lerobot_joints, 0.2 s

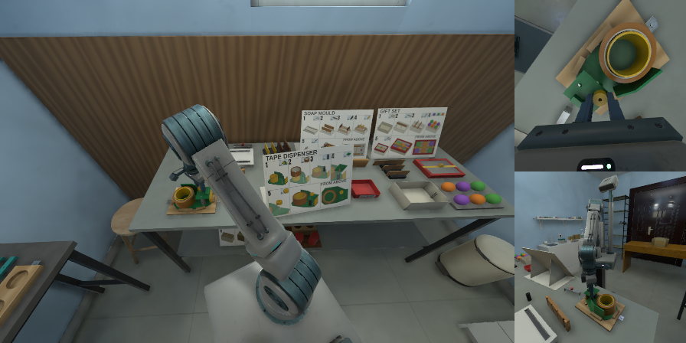R joints -24 41 -13 97 12 44 69, 582 143 86, 0 0 -100, 89 46 0, 25. Torso joints 519. Base. Head -25 46. Camera -3 116 732, 63 -29 -72, -42 -91 0
{"j1.pos": -24.4, "j2.pos": 40.5, "j3.pos": -12.7, "j4.pos": 96.6, "j5.pos": 11.8, "j6.pos": 44.3, "j7.pos": 68.6, "grip.pos": 23, "t1.pos": 519.0, "forward.pos": 0.0, "left.pos": 0.0, "turn_left.pos": 0.0, "pan.pos": -25.1, "tilt.pos": 45.9}

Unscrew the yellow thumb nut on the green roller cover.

{"j1.pos": -19.3, "j2.pos": 40.0, "j3.pos": -5.6, "j4.pos": 96.6, "j5.pos": 5.1, "j6.pos": 43.7, "j7.pos": 45.3, "grip.pos": 0, "t1.pos": 519.0, "forward.pos": 0.2, "left.pos": 0.0, "turn_left.pos": 0.0, "pan.pos": -25.2, "tilt.pos": 45.9}
